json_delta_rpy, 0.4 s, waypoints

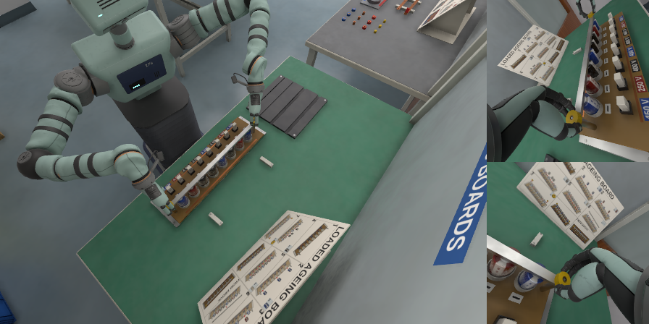R 642 -199 102, -1 0 -100, 100 -7 -1, 21, tips 13 24 104, 20 57 105, 5 58 105. L 553 239 103, 0 1 -100, -83 56 1, 21, tips 14 -22 104, 20 -56 106, 5 -56 105. Base. Camera 989 -126 832, -38 26 -89, 62 78 -3

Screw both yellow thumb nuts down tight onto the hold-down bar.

{"right": {"position": {"x": -0.1, "y": -0.8, "z": 0.2}, "rotation": {"roll": 0.0, "pitch": -0.2, "yaw": -49.6}, "grip": 0.08, "thumb": {"thumb_x": 0.9, "thumb_y": 12.9, "thumb_z": -4.1}, "index": {"index_x": -1.1, "index_y": -6.8, "index_z": -1.7}, "middle": {"middle_x": -0.4, "middle_y": -8.5, "middle_z": -3.0}}, "left": {"position": {"x": 0.9, "y": 0.6, "z": 0.3}, "rotation": {"roll": -0.6, "pitch": -0.2, "yaw": -49.4}, "grip": 0.08, "thumb": {"thumb_x": -1.8, "thumb_y": -14.0, "thumb_z": -4.0}, "index": {"index_x": -0.9, "index_y": 8.9, "index_z": -3.0}, "middle": {"middle_x": -0.1, "middle_y": 7.5, "middle_z": -2.7}}, "base": {"forward": -0.1, "left": 0.0, "turn_left": 0.0}}
